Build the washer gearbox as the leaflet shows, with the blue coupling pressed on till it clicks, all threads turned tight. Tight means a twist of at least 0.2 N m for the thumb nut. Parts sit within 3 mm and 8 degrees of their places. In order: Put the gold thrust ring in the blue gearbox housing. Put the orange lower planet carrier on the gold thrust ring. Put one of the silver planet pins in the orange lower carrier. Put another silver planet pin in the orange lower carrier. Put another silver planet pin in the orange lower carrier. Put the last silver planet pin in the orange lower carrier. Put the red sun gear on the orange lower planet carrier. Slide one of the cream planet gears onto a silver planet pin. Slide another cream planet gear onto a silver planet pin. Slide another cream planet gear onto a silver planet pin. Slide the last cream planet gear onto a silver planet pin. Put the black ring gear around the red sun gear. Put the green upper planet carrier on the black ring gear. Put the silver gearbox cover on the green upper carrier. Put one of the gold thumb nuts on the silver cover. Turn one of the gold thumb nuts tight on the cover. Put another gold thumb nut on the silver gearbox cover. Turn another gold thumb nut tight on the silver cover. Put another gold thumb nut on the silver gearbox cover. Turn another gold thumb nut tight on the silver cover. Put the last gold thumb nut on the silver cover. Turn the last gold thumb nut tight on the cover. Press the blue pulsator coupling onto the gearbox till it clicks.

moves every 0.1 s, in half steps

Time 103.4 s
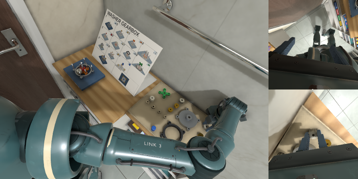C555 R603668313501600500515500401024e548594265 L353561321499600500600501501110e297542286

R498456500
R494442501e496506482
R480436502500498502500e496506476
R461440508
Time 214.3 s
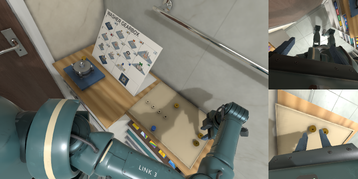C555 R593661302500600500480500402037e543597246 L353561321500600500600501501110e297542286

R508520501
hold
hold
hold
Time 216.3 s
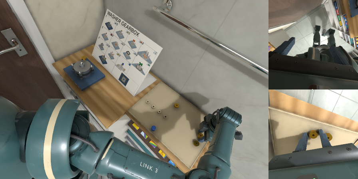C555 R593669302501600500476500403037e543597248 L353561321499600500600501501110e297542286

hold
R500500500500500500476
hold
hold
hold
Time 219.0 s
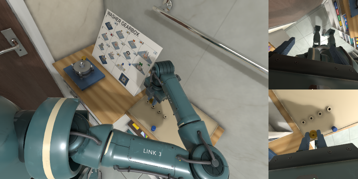C555 R530647336500600500558500419023e547592261 L353561321499600500600501501110e296541286

R401492555500462500500e511492587
R401492555500462500500
R401490555500460502500
R403490554500460502500
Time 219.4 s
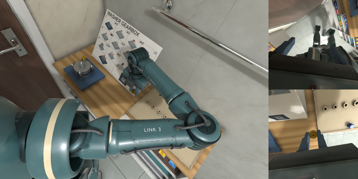C555 R509645347500600500579500439023e549589281 L353561321499600500600501501110e297542286

R403490554500462500500
R401490555500462500500
R401490555500460500500
R401492555500460502500
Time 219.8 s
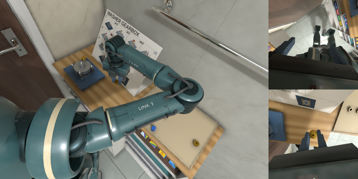C555 R488643359501600499594499465023e543586305 L353561321499600500600501501110e297542286

R401492555500460502500e448480600
R401490555502462500500
R401488555502462500500
R401492553500462502500
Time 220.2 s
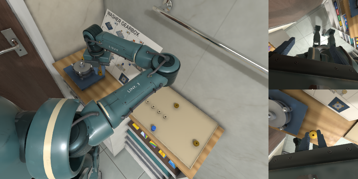C555 R467641370501600500600499493023e530582326 L353561321499600500600501501110e297542286

R401492555500460502500
R401494555500460500500
R401494553500460500500e410492564
R401496553502460500500e405492556
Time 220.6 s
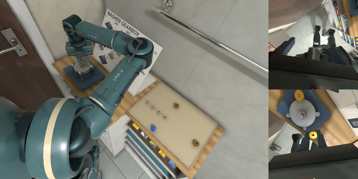C555 R445640382501600499597500522023e512581342 L353561321499600500600501501110e297542286

R403498554502462502500
R409502550500464502500
R428518540500472500500
R453536527502480500500
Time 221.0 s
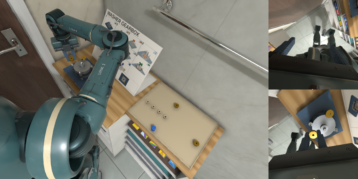C555 R429641391501600499590500543023e492582350 L353561321499600500600501501110e297542286

R479538514
R494528505
R502516500
R502506500
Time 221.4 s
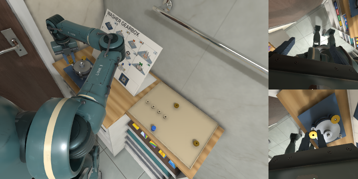C555 R426648392500600500588500547023e489586351 L353561321499600500600501501110e297542286

hold
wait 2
R498500502498498500500
R496502504
R496506504
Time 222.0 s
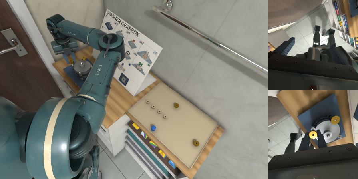C555 R426648393500600499588500548023e488586352 L353561321499600500600501501110e297542286

R498510502
R500510500
R500510500
R500508500
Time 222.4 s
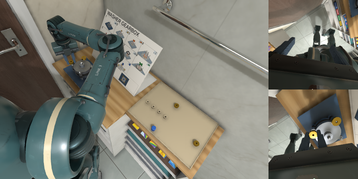C555 R426650393500600499588500548023e488587352 L353561321499600500600501501110e297542286

R500508500
hold
hold
hold
R500502500
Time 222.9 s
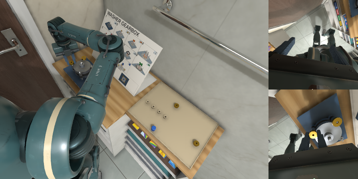C555 R426651393500600499588500548023e487588352 L353561321499600500600501501110e297542286

R500506500
R500508500
R500506500
R500504500
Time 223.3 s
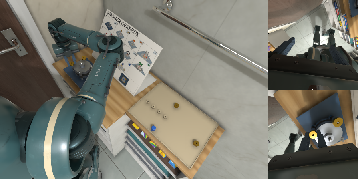C555 R426652393500600499588500548023e487588352 L353561321499600500600501501110e297542286

R500502500500508500500
R500502500500544498500
R500502500500582498500
R500502500500602498500
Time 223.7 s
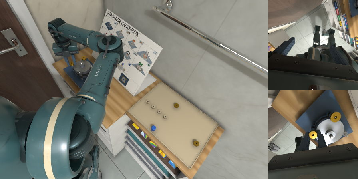C555 R426652393501600499598500519023e487588352 L353561321499600500600501501110e297542286

R500502500500604498500
R500502500500606498500
R500502500502608498500
R500502500502608498500e498488500
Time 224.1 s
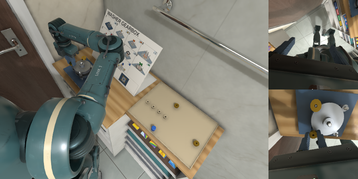C555 R426652393500600499583499445023e488588352 L353561321499600500600501501110e297542286

R500502500500606498500
R500502500500606498500
R500502500500608498500
R498502500500608498500
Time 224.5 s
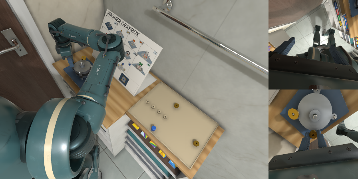C555 R426652393500600500520500402023e488586352 L353561321499600500600501501110e297542286

R498502500500606498500
R498502502500606498500
R498502502500606498500
R498502502500606498500
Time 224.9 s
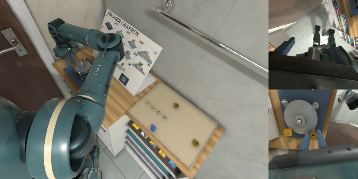C555 R426652393501600499446500416023e487586352 L353561321499600500600501501110e297542286

R498502502500608500500
R500502502500608500500
R500502502500608498500
R500502502500608498500
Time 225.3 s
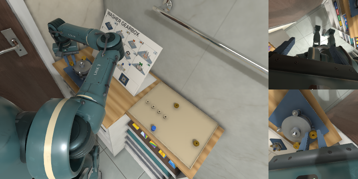C555 R426652393500600499402500479023e487585352 L353561321499600500600501501110e297542286

R500502502502608498500
R500502502502606498500
R500502502500608498500e494486501
R500500502500608498500
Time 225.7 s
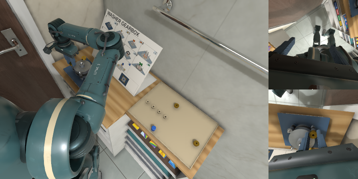C555 R426653393500600499416500554023e487584352 L353561321499600500600501501110e297542286

R500500502500606496500
R500500502500608496500
R500500502500608498500
R500500502500608498500
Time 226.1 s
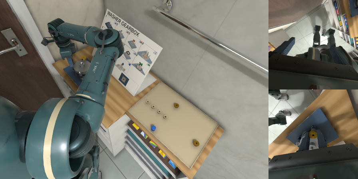C555 R426653393500600499479501598023e486582352 L353561321500600500600500501110e297542286

R500500502500600498500
R500500502500564498500
hold
R500500502500504500500
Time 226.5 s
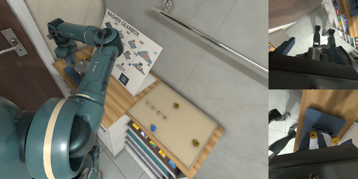C555 R426653393501600499526500597023e486581352 L353561321499600500600501501110e297542286

hold
R500500502500500500510
R500500502500500500509
hold
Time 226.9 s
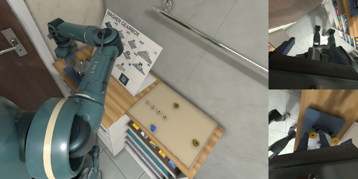C555 R426653393501600499527500596032e486581352 L353561321499600500600501501110e297542286

hold
R500500498500492500500
R500500498500452500500
R500500500500410500500
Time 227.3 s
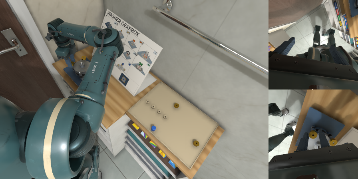C555 R426653393501600499503501600032e486581352 L353561321499600500600501501110e297542286

R500502500498390500500
R502502500500388500500
R500500500500386502500
R500500500500386502500
